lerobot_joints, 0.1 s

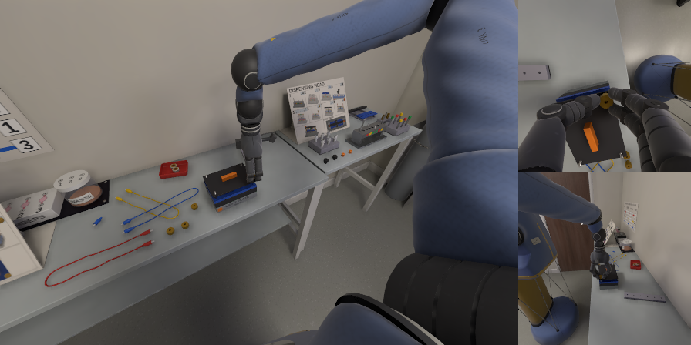R joints 126 42 -123 125 -69 17 0, 625 -222 120, -1 0 -100, -98 20 1, 13, tips 0 -19 176, 15 15 177, -15 17 178. Torso joints 619. Base. Camera 133 -39 592, 69 -29 -66, -39 -92 0
{"j1.pos": 125.5, "j2.pos": 41.6, "j3.pos": -123.0, "j4.pos": 124.9, "j5.pos": -69.2, "j6.pos": 16.9, "j7.pos": 0.0, "grip.pos": 8, "thumb_x.pos": 0.0, "thumb_y.pos": -18.9, "thumb_z.pos": 176.1, "index_x.pos": 15.2, "index_y.pos": 14.9, "index_z.pos": 177.4, "middle_x.pos": -15.2, "middle_y.pos": 17.4, "middle_z.pos": 178.0, "t1.pos": 618.5, "forward.pos": 0.0, "left.pos": 0.0, "turn_left.pos": 0.0}

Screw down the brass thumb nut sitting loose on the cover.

{"j1.pos": 124.9, "j2.pos": 42.0, "j3.pos": -121.8, "j4.pos": 124.8, "j5.pos": -70.0, "j6.pos": 16.9, "j7.pos": 23.4, "grip.pos": 0, "thumb_x.pos": 0.0, "thumb_y.pos": -11.2, "thumb_z.pos": 173.0, "index_x.pos": 15.2, "index_y.pos": 9.2, "index_z.pos": 175.1, "middle_x.pos": -15.2, "middle_y.pos": 9.2, "middle_z.pos": 175.3, "t1.pos": 617.4, "forward.pos": 0.0, "left.pos": 0.1, "turn_left.pos": 0.0}
